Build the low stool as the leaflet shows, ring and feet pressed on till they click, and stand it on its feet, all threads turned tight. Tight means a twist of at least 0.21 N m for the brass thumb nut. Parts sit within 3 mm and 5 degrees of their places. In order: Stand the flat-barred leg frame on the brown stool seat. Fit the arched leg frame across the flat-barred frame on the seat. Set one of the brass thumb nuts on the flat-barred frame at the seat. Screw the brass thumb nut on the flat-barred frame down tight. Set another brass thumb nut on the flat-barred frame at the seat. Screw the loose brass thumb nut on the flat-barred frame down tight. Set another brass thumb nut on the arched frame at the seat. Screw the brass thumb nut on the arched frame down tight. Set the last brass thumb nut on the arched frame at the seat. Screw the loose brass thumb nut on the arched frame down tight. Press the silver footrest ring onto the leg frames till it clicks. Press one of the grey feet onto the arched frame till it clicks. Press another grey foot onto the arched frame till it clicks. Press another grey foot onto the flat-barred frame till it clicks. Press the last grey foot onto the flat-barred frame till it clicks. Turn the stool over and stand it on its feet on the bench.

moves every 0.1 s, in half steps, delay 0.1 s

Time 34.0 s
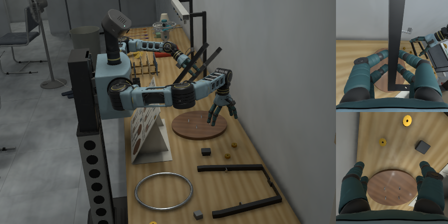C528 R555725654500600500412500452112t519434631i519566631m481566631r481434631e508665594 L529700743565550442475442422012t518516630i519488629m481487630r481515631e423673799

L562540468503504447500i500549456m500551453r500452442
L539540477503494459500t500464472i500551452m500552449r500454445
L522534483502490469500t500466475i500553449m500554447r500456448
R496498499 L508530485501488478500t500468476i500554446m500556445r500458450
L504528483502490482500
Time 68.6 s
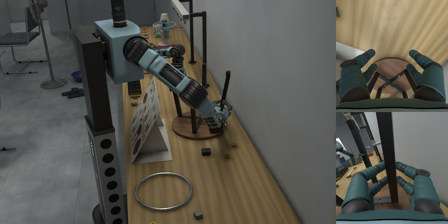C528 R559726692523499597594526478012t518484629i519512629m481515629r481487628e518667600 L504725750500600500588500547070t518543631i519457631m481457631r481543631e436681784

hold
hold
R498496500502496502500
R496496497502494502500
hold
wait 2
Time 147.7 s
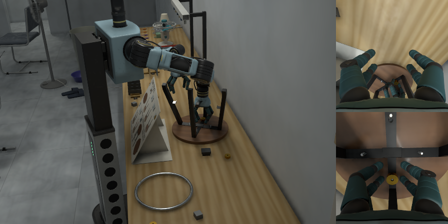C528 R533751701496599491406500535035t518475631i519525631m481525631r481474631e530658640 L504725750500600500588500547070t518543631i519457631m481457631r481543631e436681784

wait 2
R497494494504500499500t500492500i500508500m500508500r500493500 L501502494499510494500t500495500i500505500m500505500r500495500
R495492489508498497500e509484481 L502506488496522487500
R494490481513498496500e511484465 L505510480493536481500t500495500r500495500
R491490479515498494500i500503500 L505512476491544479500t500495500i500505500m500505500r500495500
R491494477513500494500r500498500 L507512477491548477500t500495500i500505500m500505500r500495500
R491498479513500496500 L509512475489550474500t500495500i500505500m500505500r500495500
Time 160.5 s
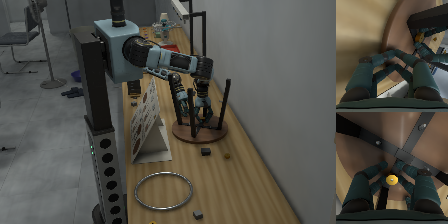C528 R535751701501600491401500485012t519486630i519515629m481519631r481481631e530655641 L515755723529574439531433433000t518511631i519500625m481500626r481512631e433686780

R498500500500516500500t500532475i500458457m500448448r500552448 Lr500497499
R492498499500556500500t500523483i500468470m500450456r500549456
R486498500500596500500t500517488i500475479m500455465r500545465
R482498502500624500500t500512492i500481485m500460473r500539473
R483498504500620500500t500509494i500485489m500463477r500537477
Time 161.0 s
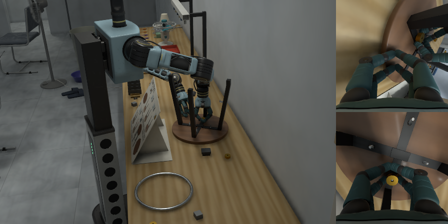C528 R534751701498600490401500515000t519493626i519503624m481518630r481483630e530656641 L515755723529574439531433433000t518511631i519500625m481500626r481512631e433686780

R487498504500584500500t500500499i500497497m500474487r500525487
R494498503500546500500t500488504i500515505m500494498r500506498
R498498502500520500500t500481506i500524508m500504501r500495501
R498500500500510500500i500522507m500505500r500495500
Rt499491502i500514504m500504500r500495500
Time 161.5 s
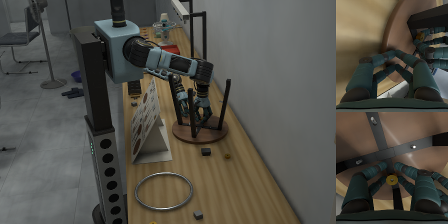C528 R532751702494600492418500557021t519479630i519517629m481520631r481480631e529658640 L515755723529574439531433433000t518511631i519500625m481500626r481512631e433686780

Rt499498500i500505501r500497500 L498510498
Rt500501500m500501500r500499500
R500500498500502500500t500502500i500499500r500501500 L498508498
Rm500499500
hold
R500500500500502500500t500501500i500499500
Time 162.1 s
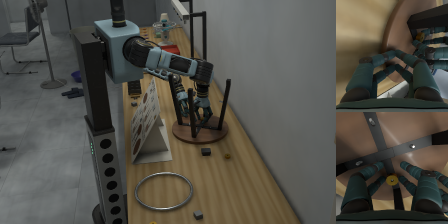C528 R532751701494599492420500559032t519476631i519524631m481523631r481477631e529659640 L515755723529574439531433433000t518511631i519500625m481500626r481513631e433686780

Rt500501500
R498500500500502500500t500501500i500499500
Rt500501500i500499500
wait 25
R500498500500504500500t500501500i500498500m500498500r500502500
R500498500500500498500t500506499i500492498m500491498r500508498
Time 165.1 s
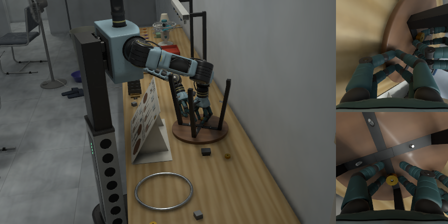C528 R532751702494599492420500560030t519477631i519523631m481522631r481478631e529659640 L515755723529574439531433433000t518511631i519500625m481500626r481513631e433686780

R505498497502468498500t500503499i500496499m500496499r500504499e505488505
R509500493502430500500t500499500i500501500m500501500r500499500
R515500494500400500500m500503501r500497501
R515500494500390500500
R516500498500386500500i500502501
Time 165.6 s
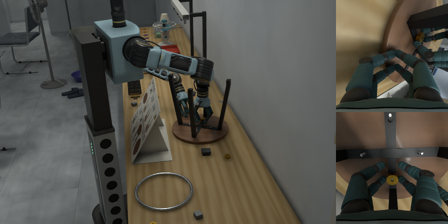C528 R534751701497600491404500529026t519478631i519521630m481522631r481479631e530657640 L515755723529574439531433433000t518511631i519500625m481500626r481513631e433686780

R514498500500392500500t500505500i500496501m500494500r500506500
R510498499500422500500t500510501i500490501r500511500
R506500499500460500500t500510500m500497499r500505499
R502500498t500505500i500495500m500500499r500500499
R498500498500506500500t500503498i500495498m500491497r500508497
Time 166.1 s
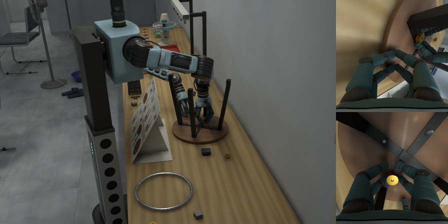C528 R536751701502600491404500473011t519487631i519514631m481521632r481481632e531655641 L515755723529574439531433433000t518511631i519500625m481500626r481513631e433686780

R492500499500544500500t500512494i500481490m500475490r500524490
R486500498500586500500t500522487i500467478m500460478r500539478
R484498502500618500500t500529479i500459463m500450460r500550459
R481498504500626500500i500464466m500450459r500550458
R485498504500596500500t500516489i500474479m500458472r500541472
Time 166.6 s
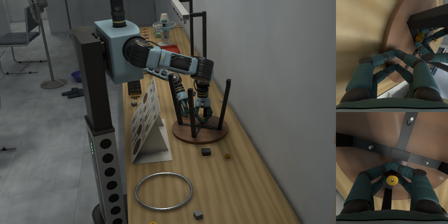C528 R534751701498600491401500517000t519495627i519504627m481519631r481483631e530656641 L515755723529574439531433433000t518511631i519500625m481500626r481512631e432686780

R492498503500558500500t500497500i500498497m500481492r500518492
R504500499500472500500t500482504i500519504m500501500r500497500
Rt500481504i500522505m500504500r500495500
R505500495i500519505m500504500r500495500
Rt500494501r500496500
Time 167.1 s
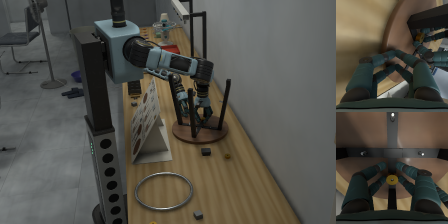C528 R534751701497600491405500530024t519478630i519519630m481522631r481479631e530658640 L515755723529574439531433433000t518511631i519500625m481500626r481513631e433686780

Ri500503501r500499500
Rt500501500m500500499
Rm500499500
Ri500499500
Rt500501500
hold
Rt500501500i500499500
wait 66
R498500500500502500500t500501500i500499500r500501500
R500500500500500500500t500502500i500494499m500495499r500505499
R504500501500468500500t500500501i500499500m500499500r500501500
R510500499500432500500
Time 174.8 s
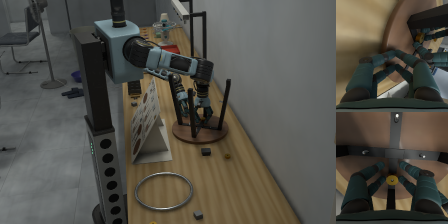C528 R534751701498600491404500527028t519478631i519522631m481522631r481478631e530657640 L515755723529574439531433433000t518512631i519500625m481500626r481512631e433686780

R514500500500404500500i500502500m500502500
R514500500500400500500t500507500i500495500m500495500r500504500
R510498499500426500500t500506499m500495500
R506498499500460500500t500507499m500496500r500505500
Rt500506500i500495500m500500499r500499500
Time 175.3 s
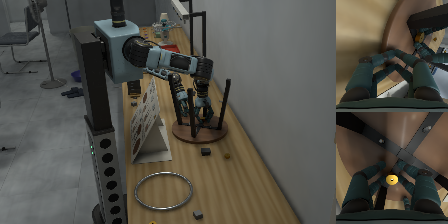C528 R536751701502600491403500475020t519482631i519518631m481521632r481480631e530656641 L515755723529574439531433433000t518512631i519500625m481500626r481513631e433686780

R498500498500506500500i500495500m500500499
R492500497500544500500t500503499i500494498m500491498r500508498
R486500498500586500500t500515491i500475486m500469486r500530486
R482500500500618500500t500527482i500460469m500453469r500546469e496510497
R482500502500626500500t500528479i500460463m500451460r500550460
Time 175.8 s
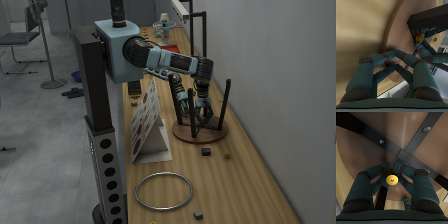C528 R535751701501600491401500487001t519491629i519508629m481519631r481481631e530657641 L515755723529574439531433433000t518512631i519500625m481500626r481513631e433686780

R486500502500596500500t500517488i500474478m500460473r500540473
R492500501500558500500t500498499i500498497m500483492r500517492
Rt500483505i500519505m500502500r500498500
R500500498500490500500t500482504i500522505m500505500r500495500
Rt500486504i500519505
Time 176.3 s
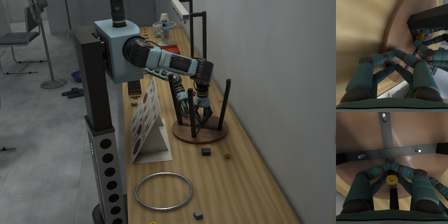C528 R533751701496600492410500544000t519490627i519505626m481519631r481481631e530658640 L515755723529574439531433433000t518512631i519500625m481500626r481513631e433686780

Rm500504500r500497500
Rm500501500
Rt500501500i500501500r500501500
Rt500501500r500501500
hold
Ri500499500
R499486496504498499500t500501500 L498506498
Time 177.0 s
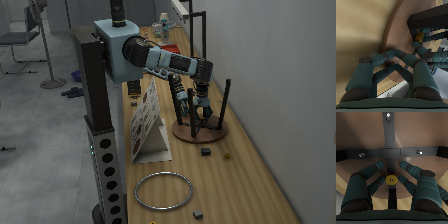C528 R533751701497600491407500537031t519477631i519524631m481523631r481478631e530658640 L515755723529574439531433433000t518512631i519500625m481500626r481513631e433686780

R498460486513494494500 L498502498
R497446479519494493500 L498492500t500499500i500491504m500492504r500498499
R496458483 L495480503t500506500i500484505m500485504r500504500
R495476489 L493466509t500514501i500476505m500477505r500512501
R496492497502498500500 L490454517t500515501i500477504m500478503r500514501
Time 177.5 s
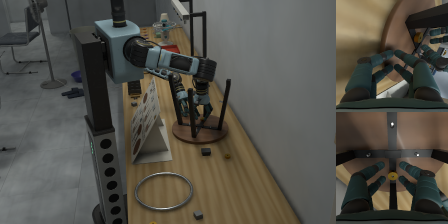C528 R533744699500600499406500534029t519477631i519523631m481523631r481478631e532654632 L515753723528574439531433433005t518514631i519493628m481493628r481513631e432685780

L487448522t500509500i500482502m500483502r500510500
L487448522t500503500i500492501m500492501r500504500
L490456517t500499499i500499500m500499500r500500499
Lt500498500i500503500m500502500r500498500
Lt500498500
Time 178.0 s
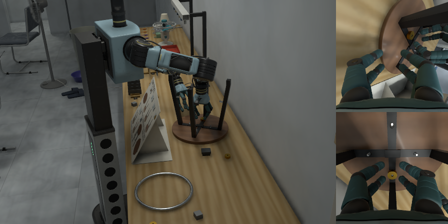C528 R533744699500600500406500534029t519477631i519523631m481523631r481478631e532653631 L513744727528574439532433433035t518525631i519474631m481475631r481524631e429681786

Lt500498500i500503500m500502500
Lr500499500
Li500502500m500501500r500499500
Lt500499500m500501500r500499500
R498498498 Lm500501500
L498498498t500499500r500499500
L499498496t500499500i500501500m500501500r500499500
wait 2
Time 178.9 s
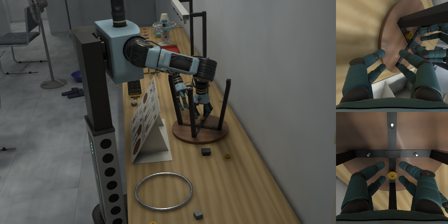C528 R533744699500600500406500534029t519477631i519523631m481523631r481478631e532653631 L513743727528574439532433433028t518522631i519478631m481478631r481522631e429681786

hold
R497464495 L493464495500506500500
R495426491 L485428492500512500500
R494384485 L475386489500518500500
R492360483t500494500i500506500m500506500r500494500 L468364486500524500500
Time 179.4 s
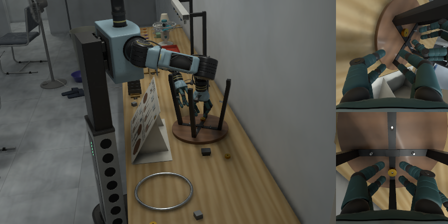C528 R532737698500600500406500534029t519478631i519523631m481523631r481478631e533651630 L512736726526574438529433432026t518521631i519479631m481479631r481521631e428679788

R492346487t500491500i500508500m500508500r500491500e511424463 L464350485500526500500
R493340493 L464344485500528500500
R495338507t500496500 L464340485500528500500
R495338520 L464340483500528502500
R498338528 L464340483500528502500
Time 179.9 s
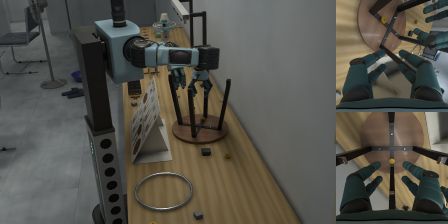C528 R531710697500600500406500534045t519469631i519530631m481530631r481470631e535637622 L506710724517574435518433428026t518521631i519479631m481479631r481521631e429670795

R498338532 L464340483500528502500
R498338532 L462340483498528502500
R498340532 L462342483498526502500
R496352530e491432535 L466354485498524500500
R497372526 L470374486500522500500
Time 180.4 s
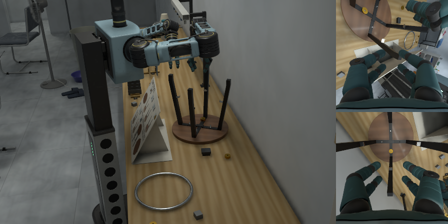C528 R532675703500600500406500534045t519469631i519531631m481531631r481469631e535624626 L499675721504574433504433426026t518521631i519479631m481479631r481521631e437662798

R496412518 L479414489
L487452492500510502500
hold
hold
R498498498
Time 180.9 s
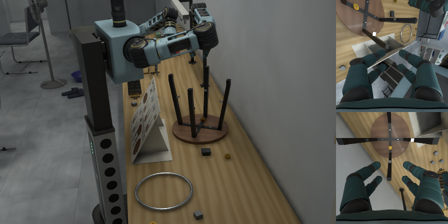C528 R531662706500600500406500534045t519469631i519531631m481531631r481469631e533616631 L495662719498574433498433426026t518521631i519479631m481479631r481521631e444657798

hold
B500500498
B500499492
B499497482
B499495472
B499494463
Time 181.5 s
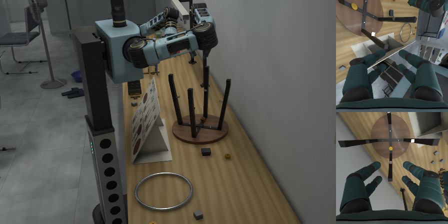C528 R532662704500600499407500536045t519469631i519531631m481531631r481469631e532616627 L496662718496574433496433426026t518521631i519479631m481479631r481521631e447657797

B499493455
B498492447
B498490439
B497489433
B497488428
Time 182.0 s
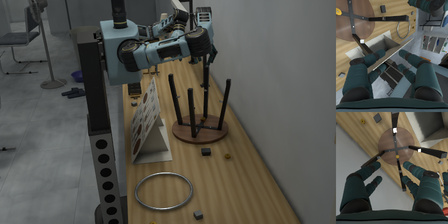C528 R536662681500600500414500552045t519469631i519531631m481531631r481469631e523616606 L503662701485574435484433428026t518521631i519479631m481479631r481521631e468657788

B497488423
B497488419
B497487417
B497487416
B497487416
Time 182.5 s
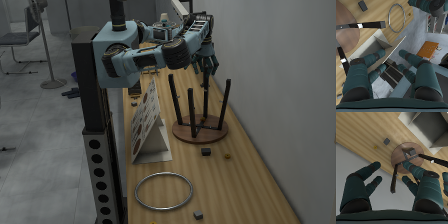C528 R534662647500600500430500572045t519469631i519531631m481531631r481469631e499616575 L507662675469574441466433434026t518521631i519479631m481479631r481521631e498657765

B496487417
B496487420
B497488423
B498488427
B498489432
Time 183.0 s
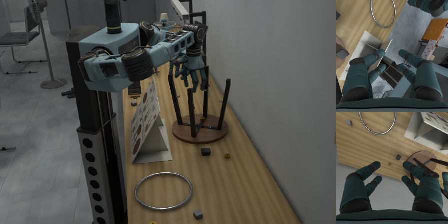C528 R519662607500600500457500590045t519469631i519531631m481531631r481469631e466616552 L502662641451574454446433449026t518521631i519479631m481479631r481521631e522657733

B498490439
B498492446
B498493454
B498494463
B499495472
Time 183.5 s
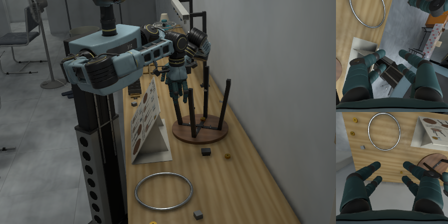C528 R502662583500600500478500597045t519469631i519531631m481531631r481469631e439616541 L493662621443574466436433462026t518521631i519479631m481479631r481521631e532657707

B500497481
B500499491
hold
hold
hold
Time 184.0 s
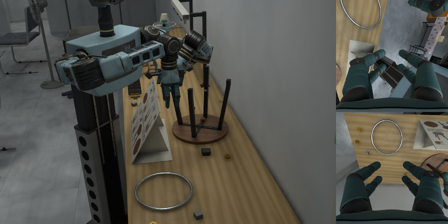C528 R497662578500600500484500599045t519469631i519531631m481531631r481469631e431616539 L490662615441574469434433465026t518521631i519479631m481479631r481521631e534657699

hold
hold
hold
hold
hold
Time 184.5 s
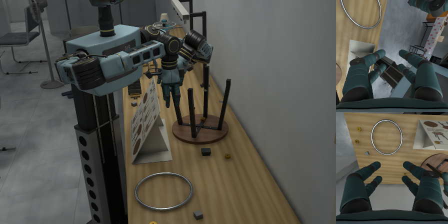C528 R497662578500600500484500599045t519469631i519531631m481531631r481469631e431616539 L490662616441574469434433465026t518521631i519479631m481479631r481521631e534657699

L527508510502488497500
L561520518506476492500
L596536525508460489500
R499500504502502501500 L618550526513450490500
R503510520511512508500 L626564522516440492500
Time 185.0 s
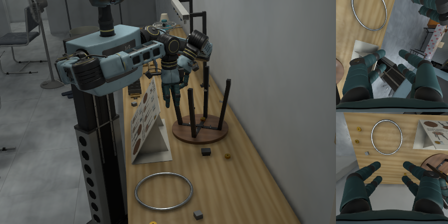C528 R497662578500600500484500599045t519469631i519531631m481531631r481469631e431616539 L498664618446577465436436457026t518521631i519479631m481479631r481521631e533656705

R508524536521524518500 L626574515519436494500
R515538554532536527500 L620588507524432498500
R518546566539546534500 L613598502527432500500
R519552574544552538500 L606610499530432500500
R518554579547554540500 L595618496532436501500
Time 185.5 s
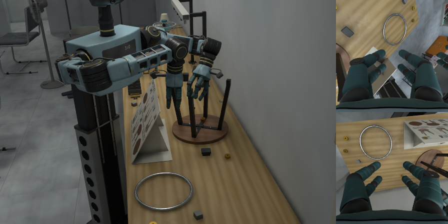C528 R499666586488598516501484599045t519469631i519531631m481531631r481469631e437620542 L523679620465583457460445426026t518521631i519479631m481479631r481521631e530654716

R518556579550554540500 L585626496534440498500
R518556579548554539500 L575630496536444499500
R517556578548556539500 L568636499538448496500
R517556578548556539500 L562640501538452493500
R516556579548556539500 L555642504537458490500
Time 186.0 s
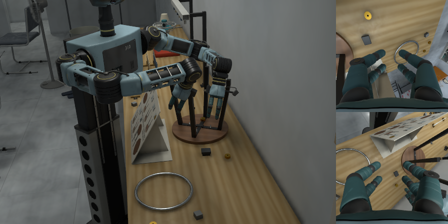C528 R503677602475581553544461581045t519469631i519531631m481531631r481469631e444633546 L542704620480592466495465407026t518521631i519479631m481479631r481521631e530659711

R516556579550556540500 L551644506537460488500
R514558581550556540500 L547644510538464486500
R514558581550556540500 L543644512536468485500
R514558581548554539500 L536632512535474484500
R514556581548554539500 L529614512529480484500
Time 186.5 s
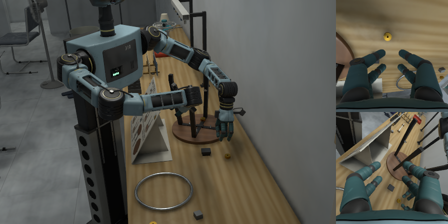C528 R507688619483552584580458542045t519469631i519531631m481531631r481469631e444650549 L553733622492599487520489403026t518521631i519479631m481479631r481521631e529667699

R513556582548556539500 L517576508520486487500
R513556582548556539500 L508540503
R512556584548556539500
R512556581548556539500
R511552576542552537500
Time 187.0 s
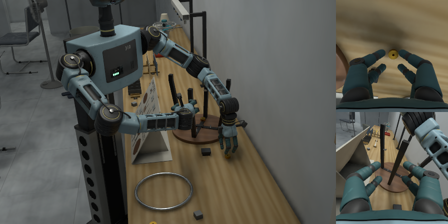C528 R511699636507519598597476497045t519469631i519531631m481531631r481469631e438669555 L558749624499600500529500404026t518521631i519479631m481479631r481521631e527671691

R509546564536546532500
R505530544524530521500
R500516523514518511500
L497498500
hold
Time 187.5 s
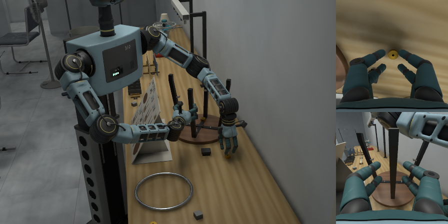C528 R514707648532501595595500468045t519469631i519531631m481531631r481469631e431682563 L558749624500600500529500404026t518521631i519479631m481479631r481521631e527671690

hold
hold
R501498508 L497516498
R505498516 L495532496t500497500i500503500m500503500r500497500
R508498526 L495546496t500496499i500504499m500505499r500495499
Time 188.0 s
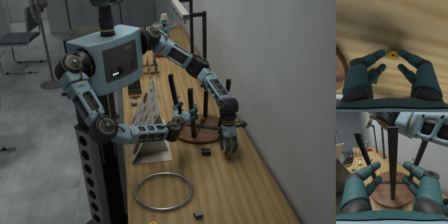C528 R514707648533500594594500467045t519469631i519531631m481531631r481469631e430683564 L558750623500600500529500404026t518521631i519479631m481479631r481521631e527671690

R510498530 L496546495t500495500i500503500m500504500r500496500
R511498536 L495534496t500495500i500504500m500504500r500495500
R512498534498502499500 Lt500496501i500503501m500503501
R510498533 L496498499t500495500i500503501m500504501r500496500
R508498529t500505500i500495500m500495500r500505500 L497482500t500494499i500504500m500504500r500495500
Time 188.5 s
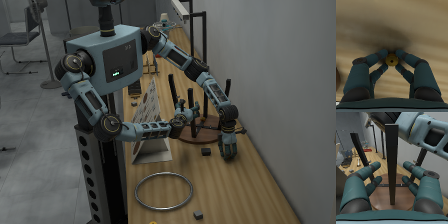C528 R516707654533500594594500467045t519469631i519531631m481531631r481469631e434683568 L557757623500600500529500404015t518515631i519483631m481484631r481516631e525674686

L499464502t500494500i500505500m500505500
Rt500505500m500495500r500505500 L498446503t500495500i500505500m500506500r500495500
Rt500505500i500496500m500495500r500505500 L492430521501496498500t500495500i500505500m500505500r500495500
R497498500t500505500i500496500m500495500r500505500 L486418545501494498500t500495500i500505500m500505500r500495500
Rt500505500i500496500m500495500r500505500 L480402570500492497500i500505500m500505500r500495500
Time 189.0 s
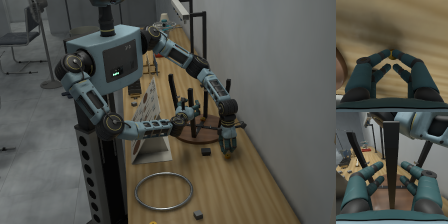C528 R518707657534500594594500466034t519476631i519526631m481525631r481475631e435683570 L557748624501600500530500405000t518507631i519490631m481491631r481509631e527672690

Rt500505500i500496500m500495500r500505500 L475388586500490497500i500505500m500504500r500496500
Rt500505500i500496500m500495500r500505500 L472378597501488496500t500497499i500504499m500504499r500497499
Rt500505500i500496500m500495500r500505500 L471372598502486494500t500496498i500506498m500506498r500495498
Ri500496500m500496500r500505500 L468372599504484495500i500505498m500505498
Ri500496500m500497500 L467372598505480496500
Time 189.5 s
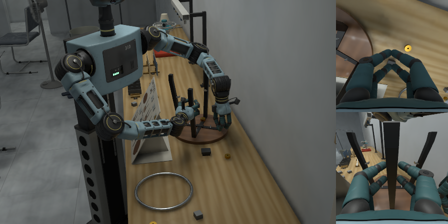C528 R518707658534500594594500466021t519483631i519520631m481518631r481482631e435683570 L553726641505600499537498407000t518505631i519492632m481494632r481506631e529662712

Rt500503499i500498500m500497499r500503499 L463374600506472495500m500505498r500495498
Rt500506498i500493498m500492497r500508497 L458380603506464495500
Rt500510496i500489496m500487495r500513495 L446408609505448496500i500506497m500505497
Rm500487495 L436442615502434497500
Ri500490496 L428492616499424502500i500505497
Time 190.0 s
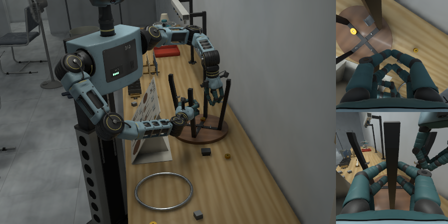C528 R518707658534500594594500466015t519485631i519516630m481516631r481484631e435683570 L545704662508600503558498419000t518505631i519492632m481494631r481506631e524644732

Ri500489496m500487495r500512495 L424532615495420506500
L426568609492424511500
L432588597490432513500
L447606568492450511500
L464618535494470508500
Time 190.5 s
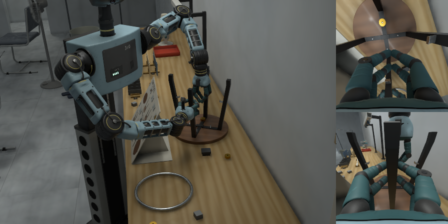C528 R518707658534500594594499466015t519485631i519516630m481516631r481485630e435683570 L532713684502600502590499457000t518504631i519492631m481494631r481506631e510622746

L478626509t500498499i500505498
L485628494499494502500
L488618489
L490600487
L492566491501500498500
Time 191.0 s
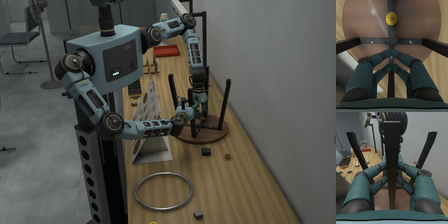C528 R518707658534501594594500466015t519485631i519516630m481516631r481485630e435683570 L528738685499600500594501466000t518505631i519492631m481494631r481506631e515632743

L495534494i500504498
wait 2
Lt500498498
Lm500504498r500496497
hold
Lr500496498
